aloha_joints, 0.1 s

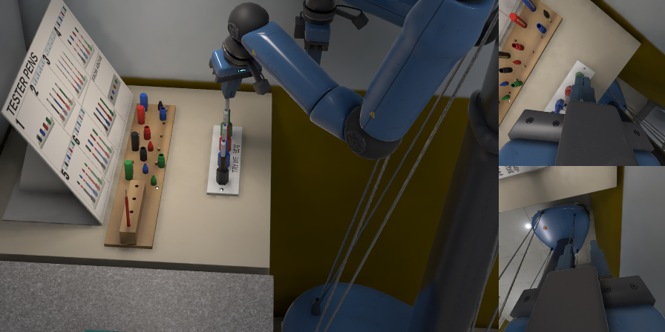R joints 8 -32 141 0 -107 -8, 233 -236 1006, 1 0 -100, 0 -100 0, 30. L joints -45 10 97 7 -87 -19, 406 -154 992, 16 -34 -93, -91 -42 0, 1. Torso joints 828. Base. Camera 358 1171 1943, 0 -75 -66, -100 -4 5
[-0.792, 0.177, 1.693, 0.124, -1.511, -0.331, 0.01, 0.132, -0.564, 2.452, 0.000, -1.875, -0.134, 0.31, 0.828, 0.000, 0.000, 0.000]

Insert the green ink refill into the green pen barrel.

[-0.790, 0.178, 1.691, 0.128, -1.511, -0.341, 0.17, 0.132, -0.563, 2.452, 0.000, -1.875, -0.134, 0.31, 0.828, 0.000, 0.000, 0.000]
